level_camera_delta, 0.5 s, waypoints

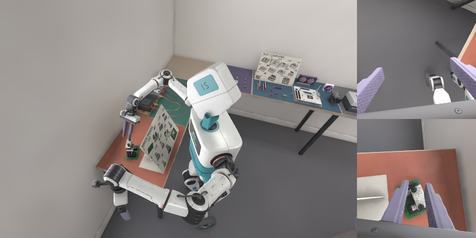R -312 999 777, -22 90 -38, -87 0 49, 31. L -202 881 309, 0 100 0, -21 0 98, 128. Base. Camera 2029, 3 73 69, 100 -4 0

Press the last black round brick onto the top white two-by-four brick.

R501474500500500500559 L500500500 B500500500
